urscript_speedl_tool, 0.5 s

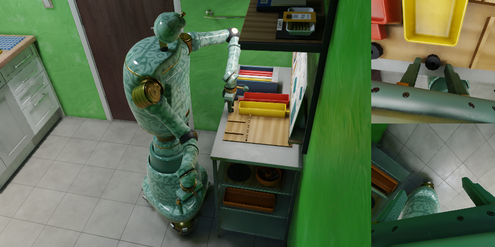R -97 1258 899, 0 100 0, -76 0 -65, 110. L 148 1213 1521, 1 100 0, -34 1 -94, 47. Base. Camera 1255, -6 65 76, 100 10 0

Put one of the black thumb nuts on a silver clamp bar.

speedl(in_tool([0.000, 0.000, 0.000, 0.00, 0.00, 0.00]), a=5) # right
rq_move(0) # right
speedl(in_tool([0.000, 0.002, 0.033, 0.00, 0.00, 0.00]), a=5) # left
rq_move(145) # left
set_base([0.000, 0.000, 0.000])
